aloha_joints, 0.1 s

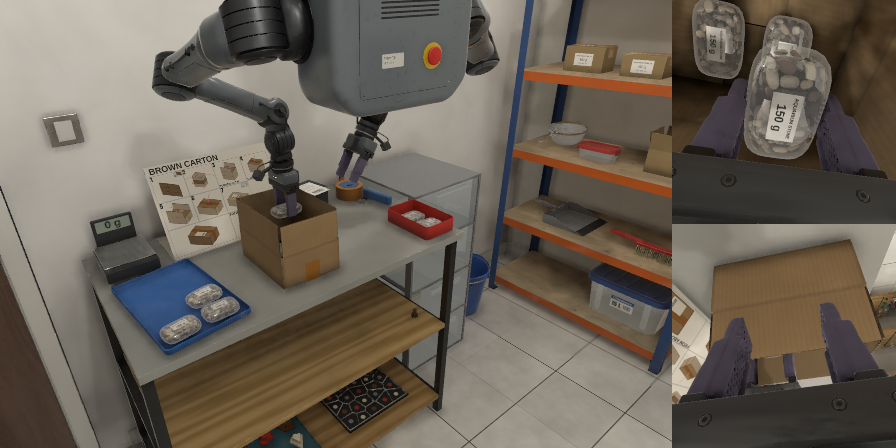R joints 52 59 -84 118 -50 -7 42, 337 -139 226, -4 53 -85, -100 -6 0, 57. L joints 73 16 -113 95 -64 -18 81, 376 59 153, -1 0 -100, 100 6 -1, 55. Torso joints 668. Base. Camera -770 594 714, 76 -47 -44, -54 -84 -3
[1.282, 0.287, -1.970, 1.661, -1.112, -0.312, 1.419, 0.59, 0.907, 1.028, -1.466, 2.056, -0.870, -0.114, 0.739, 0.60, 0.668, 0.000, 0.000, 0.000]

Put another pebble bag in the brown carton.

[1.195, 0.259, -2.007, 1.533, -1.017, -0.341, 1.320, 0.43, 0.907, 1.028, -1.466, 2.055, -0.869, -0.114, 0.738, 0.60, 0.668, 0.000, 0.000, 0.000]
